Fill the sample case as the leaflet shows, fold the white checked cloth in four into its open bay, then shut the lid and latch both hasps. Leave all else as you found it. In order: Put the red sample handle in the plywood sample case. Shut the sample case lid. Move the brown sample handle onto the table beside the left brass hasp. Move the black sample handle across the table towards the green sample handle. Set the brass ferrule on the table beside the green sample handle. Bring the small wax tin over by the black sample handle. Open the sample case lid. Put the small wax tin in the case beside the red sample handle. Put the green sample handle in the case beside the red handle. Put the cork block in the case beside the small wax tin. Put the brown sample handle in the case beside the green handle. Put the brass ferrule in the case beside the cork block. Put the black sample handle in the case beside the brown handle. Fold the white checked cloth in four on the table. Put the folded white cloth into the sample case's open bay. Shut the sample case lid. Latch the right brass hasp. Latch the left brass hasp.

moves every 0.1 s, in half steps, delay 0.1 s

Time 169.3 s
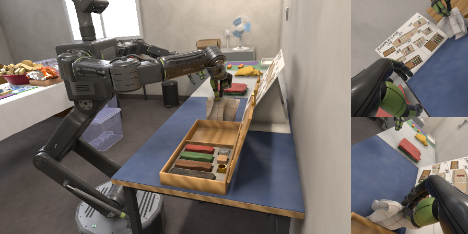C521 R537575486506599514537485592000t514535624i523550625m505549626r490543556l478542551e460533431 L524582596536587465439550561060t515491624i524415625m506416625r490460566l479461560e432534666

R478532438517502494500
R478532440517502494500
R478532442519502491500
R479534444519502491500
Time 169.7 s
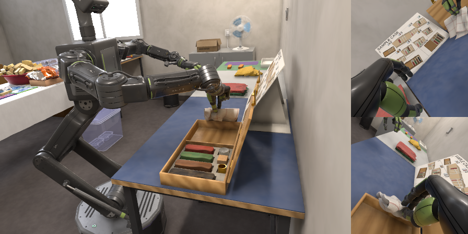C521 R533583473512596526537471588000t514535624i523550625m505549626r490543556l478542551e450542421 L524582596536587465439550561060t515491624i524415625m506416625r490460566l479461560e432534666

R479534444519502493500
R479534446519502493500e466528484
R479530450517502492500
R480528452515502492500
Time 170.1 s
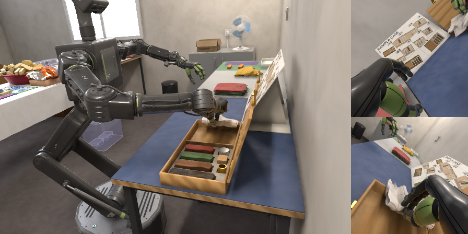C521 R529590462518590539537457582000t514535624i523550625m505549626r490543556l478542551e442549417 L524582596536587465439550561060t515491624i524415625m506416625r490460566l479461560e432534666

R482526456515500494500
R482528456515500494500e487538506
R483526460515500494500e489540510
R483524466513500494500e493536511
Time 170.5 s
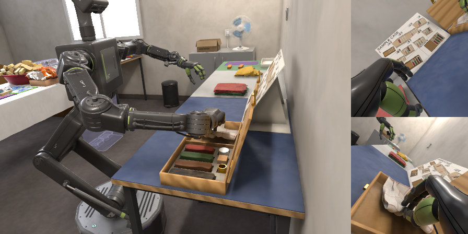C521 R525596452523584549534446577000t514535624i523550625m505549626r490543556l478542551e437556416 L524582596536587465439550561060t515491624i524415625m506416625r490460566l479461560e432534666

R491512481
hold
R498496500500500500500
R498498500
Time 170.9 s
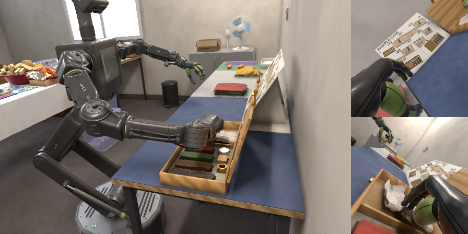C521 R524598449524581553533441574000t514535624i523550625m505549626r490543556l478542551e436560418 L524582596536587465439550561060t515491624i524415625m506416625r490460566l479461560e432534666

hold
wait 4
Re500498500 Le498510500
hold
hold
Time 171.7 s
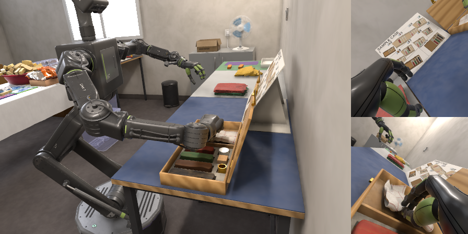C521 R524598449524581553533441574000t514535624i523550625m505549626r490543556l478542551e436560418 L524582596536587465439550561060t515491624i524415625m506416625r490460566l479461560e432535666

Re498500500 Le498512500
L498498500
Le496514499
hold
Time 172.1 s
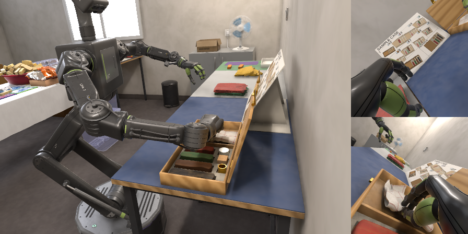C521 R524598449524581553533441574000t514535624i523550625m505549626r490543556l478542551e436560417 L524583596535587465439549562060t515491624i524415625m506416625r490460566l479461560e431537666

Le496518499
hold
Le496520499
Le494522499
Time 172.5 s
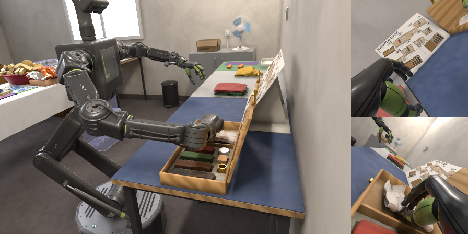C521 R524598449524581553533441574000t514535624i523550625m505549626r490543556l478542551e436560417 L524583596535587465439549562060t515491624i524415625m506416625r490460566l479461560e431540666

Le494530497
L498496500498500500500e493536495
Le491544493
L498498502e492550489
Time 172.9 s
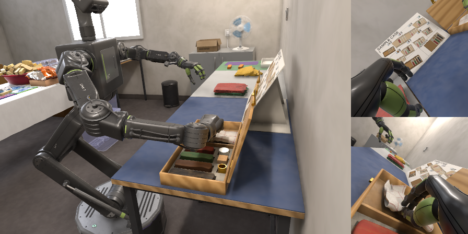C521 R524598449524581553533441574000t514535624i523550625m505549626r490543556l478542551e436560417 L524582595535587465439550561060t515491624i524415625m506416625r490460566l479461560e429546666

Le492558485
Le493562481
Le495568474
Le498572468
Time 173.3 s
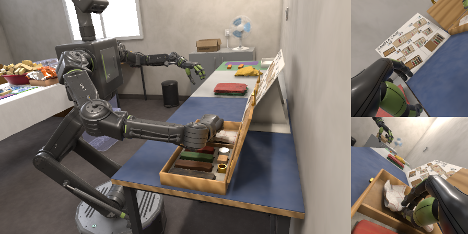C521 R524598449524581553533441574000t514535624i523550625m505549626r490543556l478542551e436560417 L524582596535587464439550561060t515491624i524415625m506416625r490460566l479461560e427558662

L498500498e501574462
Le504572457
Le508568453
L498498500500500502500e511566446
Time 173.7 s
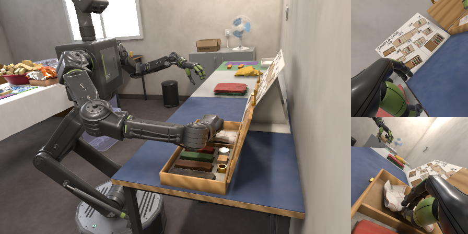C521 R524598449524581553533441574000t514535624i523550625m505549626r490543556l478542551e436560418 L524582596536586464439550562060t515491624i524415625m506416625r490460566l479461560e427574655

Le514562442
Le516558439
L498498498e520554435
Rt502517494i498494497m500492495 L494498485e516544441
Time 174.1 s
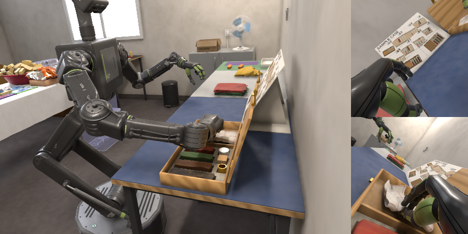C521 R524598449524581553533441574000t514535624i523550625m505549626r490543556l478542551e436560418 L524582596535587465439550562060t515491624i524415625m506416625r490460566l479461560e430587642

Rt502509497i499501499m501500497r500500503l501499503 L486498457e509528459
R495492495t501500499i500509500m501509499r501497505 L480498428
R492484483t500496501i501511501m501512500r500498509l501498507e496504499 L473498405
R488470471498502500500t500491501i501513500m500515500e489498491 L467498389
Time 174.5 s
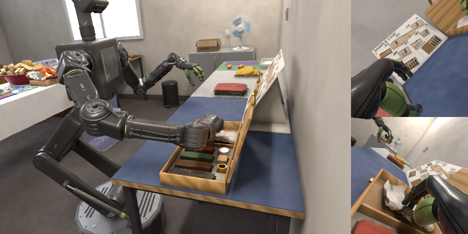C521 R524598449524581553533441574001t515537623i523554625m506552625r490542559l479541553e436560417 L522583587535587465439550562060t515491624i524415625m506416625r490460566l479461560e432594632

R485458466492504503500t500488501i500512500m500513500r500500504 L466498383
R485438464485508508500t500492500m500508500r500500502l500500502 L466500381e510542406
R485422466478514513500 L464500382e505552358
R494414471476526515500t500494500i500506500m500506500 L464500382e500540361
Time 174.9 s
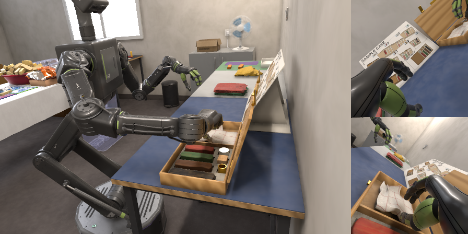C521 R521589441524585548537447576028t515526625i524568625m506569625r490540566l479539559e432556413 L515583563535587465439550562060t515491624i524415625m506416625r490460566l479461560e433601619

R515414478481542511500t500494500 L466498383500502500500e496522394
R533416488489552508500m500504500 L467498387e495510414
R539416491493554507500 L467500389e489506419
R541416491493556509500 L470500397e488504427
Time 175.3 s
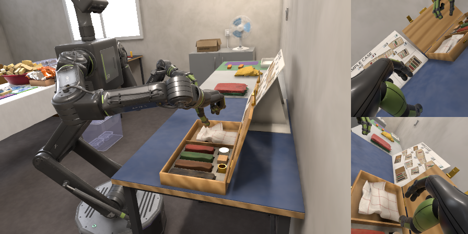C521 R524572435526592528562462568039t515520624i524574625m506574625r490540566l479539560e425544407 L508583537535587465439550562060t515491624i524415625m506416625r490460566l479461560e433607594

R541416489493556509500 L475500415e496500452
R539416489495556509500 L482498444498502500500e503498477
R541416491495556511500 L493498477
R541418491495556511500
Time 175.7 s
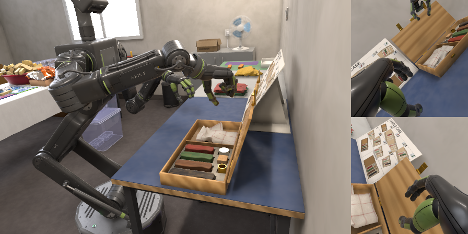C521 R533555431528595513587469539040t515519624i524574625m506574625r490540566l479539560e428535407 L503584519534587464439550562060t515491624i524415625m506416625r490460566l479461560e432607583

R541422489497554510500
R537428489499550508500
R529442490499542508500
R519460493499528506500
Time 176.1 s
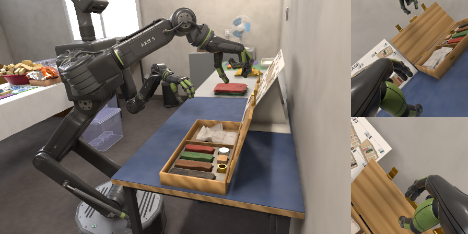C521 R542539428524597501597476502040t515519624i524574625m506574625r490540566l479539560e438526412 L503584518534587464439550562060t515491624i524415625m506416625r490460566l479461560e432607583

R508480499
R500492502500504500500
hold
hold
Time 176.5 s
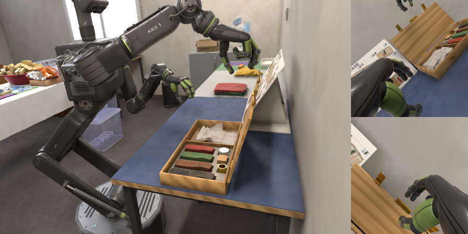C521 R545534427521598498597479490040t515519624i524574625m506574625r490540566l479539560e443522415 L503584518534587464439550562060t515491624i524415625m506416625r490460566l479461560e432607583

hold
hold
R497498506
R497498508
hold
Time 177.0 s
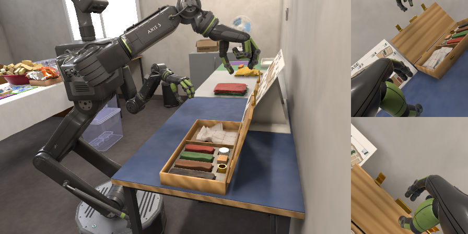C521 R544534427521598498597479489040t515519624i524574625m506574625r490540566l479539560e443522415 L503584518534587464439550562060t515491624i524415625m506416625r490460566l479461560e432607583

hold
R498498502
hold
R514496496
R535496487
R550502481
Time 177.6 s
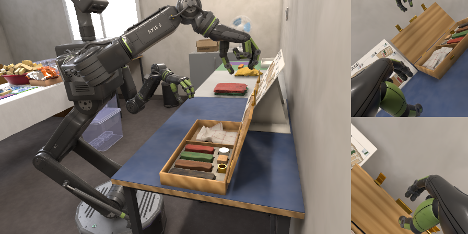C521 R546534427521598498597479489040t515519624i524574625m506574625r490540566l479539560e444522416 L503584518534587464439550562060t515491624i524415625m506416625r490460566l479461560e432607583

R557514476498500500500
R540532483
R511550494
R492556501 L496498501
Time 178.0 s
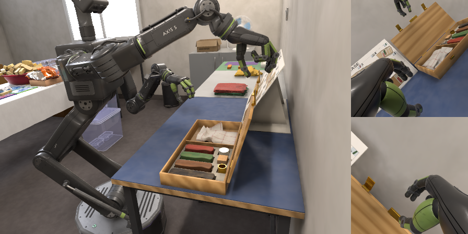C521 R556538422520598498597480490040t515519624i524574625m506574625r490540566l479539560e452522423 L504584518534587464439550562060t515491624i524415625m506416625r490460566l479461560e432607583

R488552504t500504500i500498500m500498500e483520482
R485538506t500506500i500496500m500496500e480516483
R477522509500500498500t500506500i500496500m500496500e475512479
R464508515499500496500i500496500m500496500
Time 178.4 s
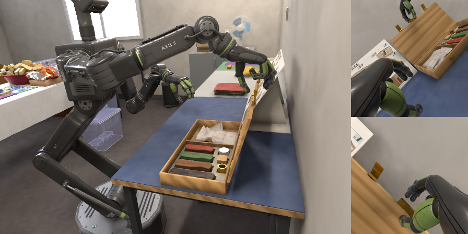C521 R554549422521598497597479490035t515522624i524573625m506572625r490540566l479539560e448527419 L503584518534587464439550562060t515491624i524415625m506416625r490460566l479461560e432607583

R450496519499500494500i500499500m500499500
R436492523501500492500t501506498i500497499m500498499r500500498l500500499
R425494528501500490500t501510498i500496499m500497499l500500498
R415500531498498488500t501507498r500500498
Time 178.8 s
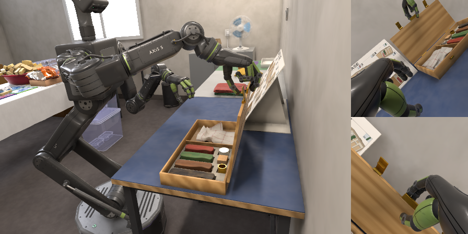C521 R545550426525597497596474489028t515527624i524570625m506569625r490540566l479539559e438529412 L503584518534587464439550562060t515491624i524415625m506416625r490460566l479461560e432607583

R410510534498496486500t500499500i500499500m500500501r501500500l501500500
R410520536500496486500t499492502i500502501m500503501r500500501l500500501
R412532536500496486500t499490502i500503501m500504501r500500502l500500502
R416542533500496486500
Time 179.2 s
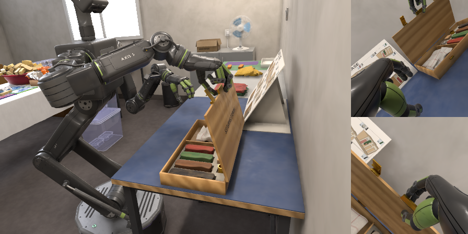C521 R527552432536593496593464491023t516530623i524568625m506568625r490540565l479539558e420532404 L503584518534587464439550562060t515491624i524415625m506416625r490460566l479461560e432607583

R423548528500496486500t500496500i500502500
R433552525500496486500
R443554524498498488500
R452554520499498490500
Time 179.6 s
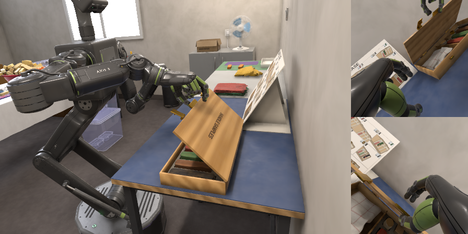C521 R511562438546589497588454494034t515521624i524571625m506571625r490540566l479539560e402533401 L503584518534587464439550562060t515491624i524415625m506416625r490460566l479461560e432607583

R464548517501496492500
R477530511
R491510505t499502500
hold
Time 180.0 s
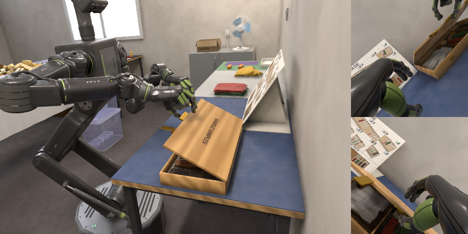C521 R503572441552585497585448495035t515521624i524571625m506571625r490540566l479539560e395532401 L503584518534587464439550562060t515491624i524415625m506416625r490460566l479461560e432607583

Rt499503500
hold
Rt500503499
R500504500500500498500m500501500
R494524501499500496500t500503499
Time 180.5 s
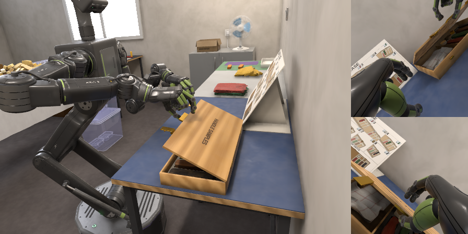C521 R503572441552586497585448495034t515521624i524571625m506571625r490540566l479539560e395532401 L503584518534587464439550562060t515491624i524415625m506416625r490460566l479461560e432607583

R486546502499500494500i500501500
R478558505499498492500
R477560507499498490500
R483554506499498492500
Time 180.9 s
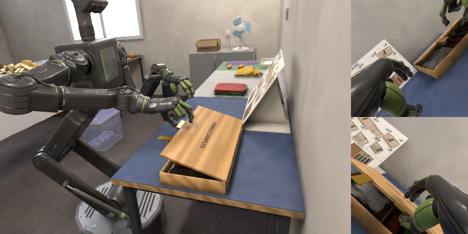C521 R500582442556583497583444496034t515523624i524572625m506572625r490540566l479539560e394533401 L503584518534587464439550562060t515491624i524415625m506416625r490460566l479461560e432607583

R491544505499498494500t499501500
R495532505499500496500
R499520504499500496500
R498512502t500501500
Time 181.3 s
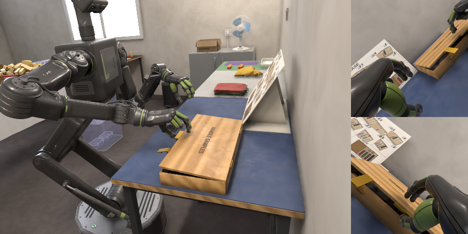C521 R498591443560580497580440497035t514522624i524572625m506572625r490540566l479539560e395535401 L503584518534587464439550562060t515491624i524415625m506416625r490460566l479461560e432607583

R498508502
R500506502
R500504502500500498500
R500502502t500502500
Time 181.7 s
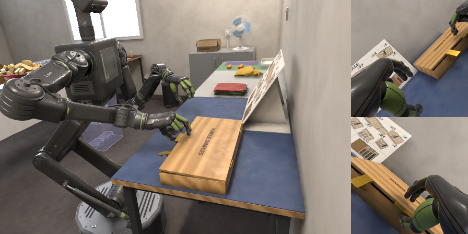C521 R498594442561579497579439497035t515521624i524572625m506572625r490540566l479539560e396537402 L503584518534587464439550562060t515491624i524415625m506416625r490460566l479461560e432607583

R500502502
R500502502
R500502502t500503500
R500502502
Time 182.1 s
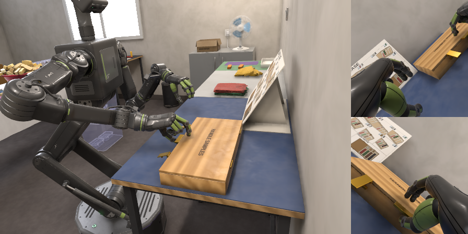C521 R498594443561579497579439497036t515521625i524572625m506572625r490540566l479539560e396537402 L503584518534587464439550562060t515491624i524415625m506416625r490460566l479461560e432607583

R500502500t501504500
R500502500
R500502502
hold
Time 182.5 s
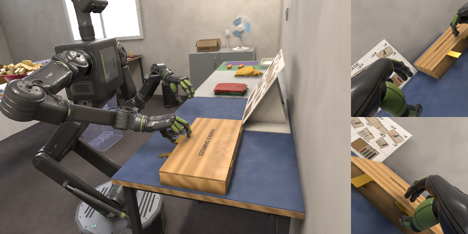C521 R498595442561579497579439497034t515523625i524572625m506572625r490540566l479539560e397537402 L503584518534587464439550562060t515491624i524415625m506416625r490460566l479461560e432607583

hold
hold
Rt500501499
Rt499500499
R500498500
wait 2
R491498505t500499500i500499500
R477496511t500500501
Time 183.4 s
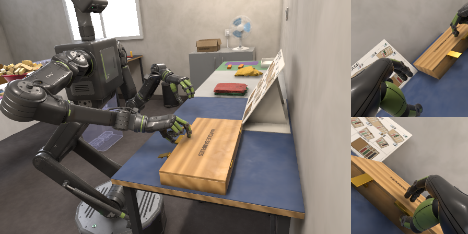C521 R498596442561579497579439497034t515523624i524572625m506572625r490540566l479539560e397538402 L503584518534587464439550562060t515491624i524415625m506416625r490460566l479461560e432607583

R468490514
R463482513t500493500i500507500m500506500
R469472498t500487500i500513500m500513500
R479462479
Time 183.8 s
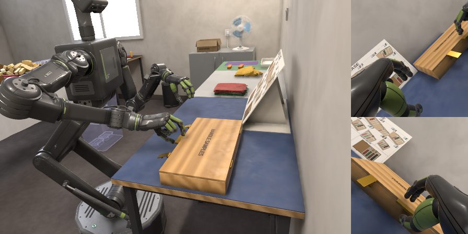C521 R492594444561579497579439497036t515521625i524572625m506573625r490540566l479539560e393535402 L503584518534587464439550562060t515491624i524415625m506416625r490460566l479461560e432607583

R482458452502498498500e441458508
R481460430
R481470416500496500500
R483482414
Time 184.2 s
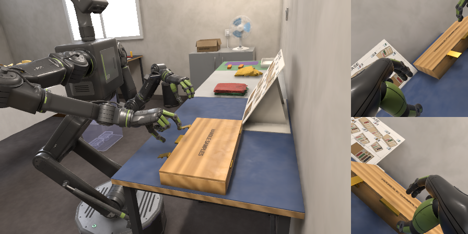C521 R487586435562578498578438497059t515510625i524584625m506584625r490540566l479539560e381526403 L503584518534587464439550562060t515491624i524415625m506416625r490460566l479461560e432608583

R487502431500498502500
R494512456500498500500
R498512482
hold
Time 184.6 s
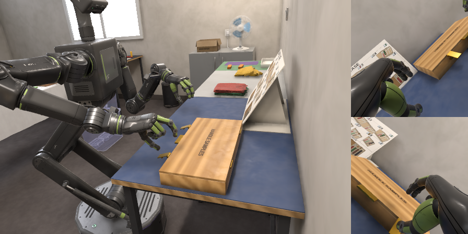C521 R484585420562579500579438500059t515510625i524584625m506585625r490540566l479539560e374523406 L503584518534587464439550562060t515491624i524415625m506416625r490460566l479461560e432608582

R500498502
hold
hold
R506506503
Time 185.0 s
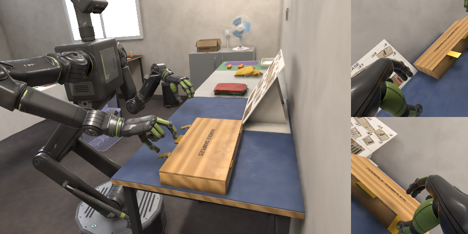C521 R484586419562579500579438500059t515510625i524584625m506585625r490540566l479539560e373523406 L503584518534587464439550562060t515491624i524415625m506416625r490460566l479461560e432608583

R510516503
R510524503
R508526501
R506524499
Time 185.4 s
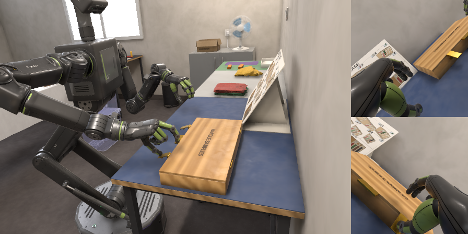C521 R486590419562578500578438500059t515510625i524584625m506585625r490540566l479539560e376525405 L503584518534587464439550562060t515491624i524415625m506416625r490460566l479461560e432608583

R508522499
R510518499
R510514499
R510510497
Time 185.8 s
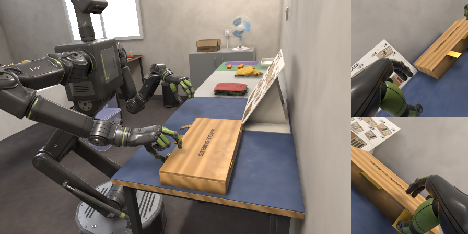C521 R487595419562578500578438500059t515510625i524584625m506585625r490540566l479539560e380527403 L503584518534587464439550562060t515491624i524415625m506416625r490460566l479461560e432608583

R512506498
R510504499
R508502499
hold
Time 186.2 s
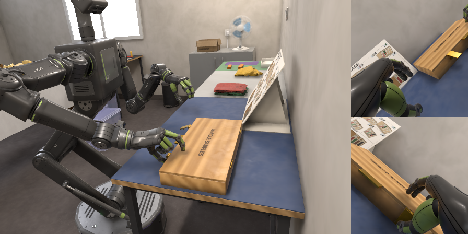C521 R489596418562579500579438500060t515510625i524584625m506585625r490540566l479539560e383529403 L503584518534587464439550562060t515491624i524415625m506416625r490460566l479461560e432608583

hold
hold
R485490510
R473480522
R481464539
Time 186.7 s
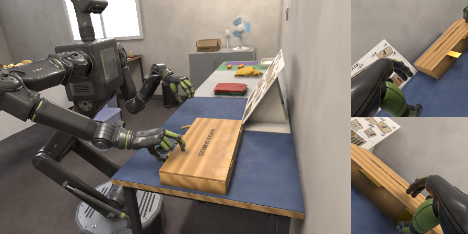C521 R489596418562579500579438500060t515509625i524584625m506585625r490540566l479539560e382528403 L503584518534587464439550562060t515491624i524415625m506416625r490460566l479461560e432608583

R500452559
R518450578
R528456591
R535468600
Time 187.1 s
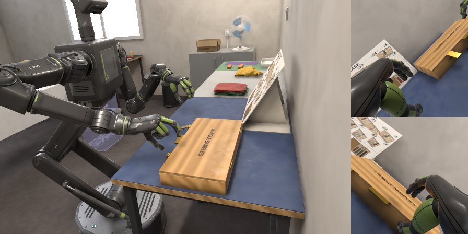C521 R488587430562578499578438499060t515509625i524584625m506585625r490540566l479539560e380526404 L503584518534587464439550562060t515491624i524415625m506416625r490460566l479461560e432608583

R538480604
R538490604
R540496602e603558501
R539496596
